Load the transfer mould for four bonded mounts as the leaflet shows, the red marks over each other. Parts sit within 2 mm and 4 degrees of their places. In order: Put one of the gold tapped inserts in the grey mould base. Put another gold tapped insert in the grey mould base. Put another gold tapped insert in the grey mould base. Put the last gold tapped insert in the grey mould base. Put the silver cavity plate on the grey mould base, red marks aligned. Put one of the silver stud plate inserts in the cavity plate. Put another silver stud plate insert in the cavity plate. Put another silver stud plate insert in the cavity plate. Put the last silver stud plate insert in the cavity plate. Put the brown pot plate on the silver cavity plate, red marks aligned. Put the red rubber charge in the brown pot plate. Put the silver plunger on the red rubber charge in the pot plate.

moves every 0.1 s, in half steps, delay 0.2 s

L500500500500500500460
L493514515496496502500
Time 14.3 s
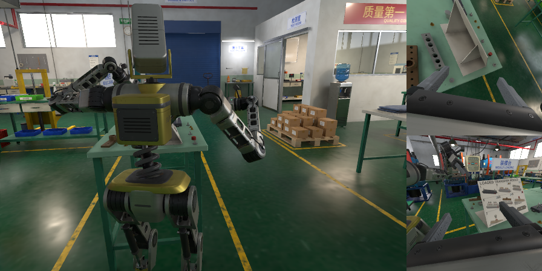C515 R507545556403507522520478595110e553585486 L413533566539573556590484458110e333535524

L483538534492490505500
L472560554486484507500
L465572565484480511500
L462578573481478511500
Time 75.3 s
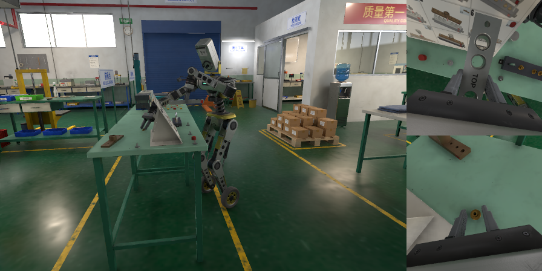C515 R385605676462573443417500556034e433555774 L467555669475597494479500598050e543535658

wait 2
R500492500
R502484504
R513472520500502500500
R526464541500504500500
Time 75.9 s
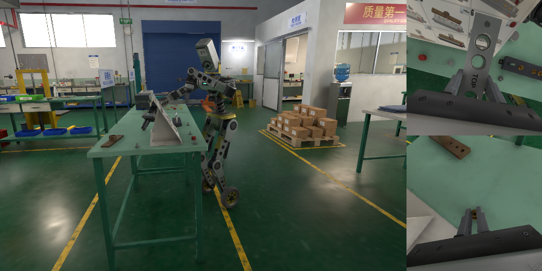C515 R384604676462573444417500556012e433555774 L467555669475597494479500598050e543535658

R540466564500506500500
R550470578500508500500
R557476585500508500500
R561476587500508500500
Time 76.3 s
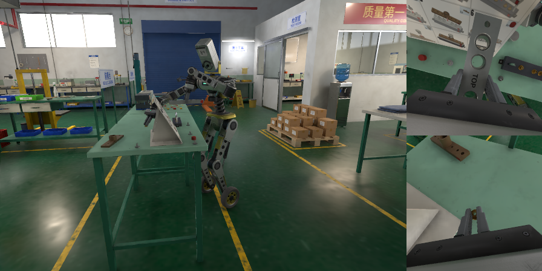C515 R389598684460573445419500558012e426558785 L467555669475597494479500598050e543535658

R564478585501510498500
R569478581501512498500
R579480570500510500500
R588484559500510500500
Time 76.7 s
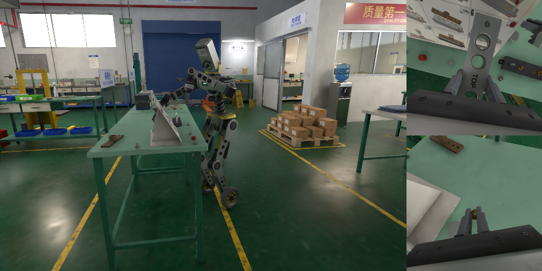C515 R402593701457573447423500563012e421562802 L467555669475597494479500598050e543535658

R596490543501510498500
R601492527501510498500e510506473
R603496514500510500500e502482453
R602498509500508500500e497462438
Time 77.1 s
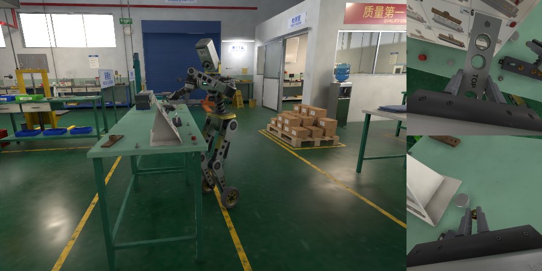C515 R420590714453573450427500569012e422566807 L467555669475597494479500598050e543535658

R581504504500506500500e500466445
R553512503500504500500e502476461
R527520503e501486479
R509522504e501490491
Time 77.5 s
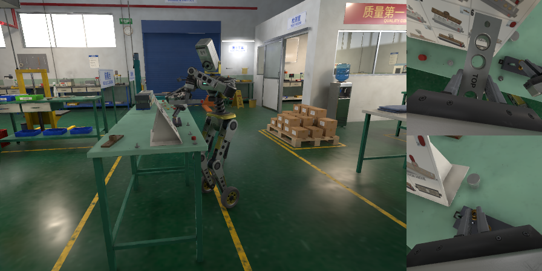C515 R439590716450573453432500573012e422561797 L467555669475597494479500598050e543535658

R503514502e498494499
hold
hold
hold
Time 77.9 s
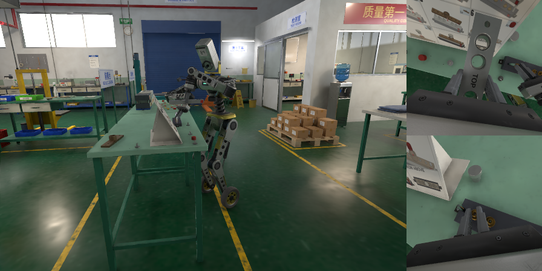C515 R443594716450573454432500574012e421559795 L467555669475597494479500598050e543535658

hold
R500504500
R500510500e498490496
R502516501e496486495
R502516501500500500500e496488495
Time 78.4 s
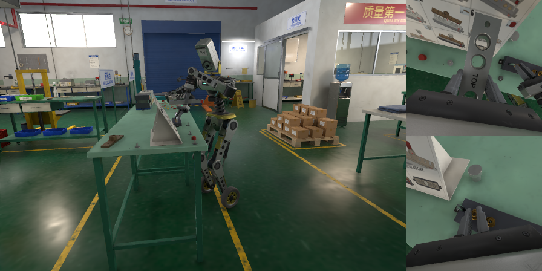C515 R443594716450573454432500574012e421559795 L467555669475597494479500598050e543535658

R502516501e498492496
R501512503e498490496
R501506503
hold
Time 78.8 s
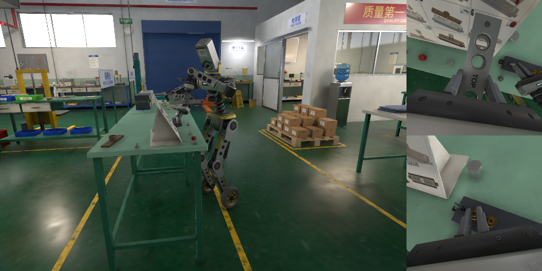C515 R443598716450573454433500574012e421556794 L467555669475597494479500598050e543535658

hold
R499502502500500500510
hold
hold
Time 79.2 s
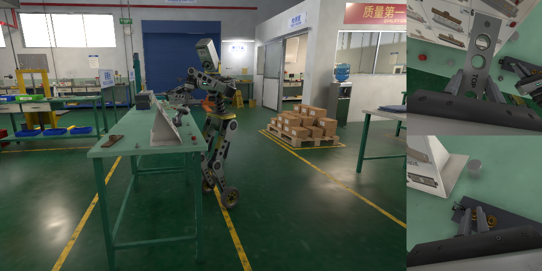C515 R443598716450573454432500574017e420556794 L467555669475597494479500598050e543535658

hold
R502492501e498488496 L498490511500494500500
R502480501e492470490 L493496526500484500500e490488501
R495466516500498500528e483460504 L487504542499476502500e480488501
R482456543503496499500e471462538 L482506550499470502500e469490504
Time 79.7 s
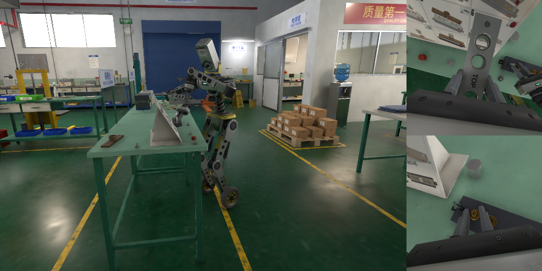C515 R443598716450573454433500574022e420555793 L467555669475597494477500597050e543535658

R470456569504492498500e463464576 L479506555500466500500e463484505
R460464588504488498500e463464609 L480506556500466500500e458478506
R451470594503488495500e469462632 L482508553500466500500e460476507
R444470595503488495500e483460644 L484506551500464500500e456480512
